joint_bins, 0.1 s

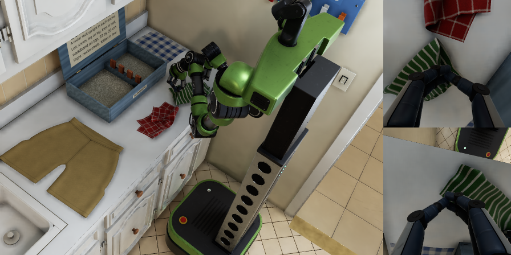R joints 1 -4 122 144 101 58, 433 -288 59, -1 4 -100, -31 95 4, 0, tips 0 -4 145, 12 4 147, -12 5 146. L joints -44 20 92 -34 -91 -125, 497 -103 57, -3 -1 -100, 95 31 -3, 0, tips 0 3 141, 12 -2 143, -12 -6 144. Torso joints 667. Base. Camera -259 1169 1539, 28 -58 -77, -79 -59 15

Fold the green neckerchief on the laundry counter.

128 126 129 130 125 124 0 128 128 128 128 128 128 128 128 128 128 128 128 128 128 128 0 128 128 128 128 128 128 128 128 128 128 128 128 128
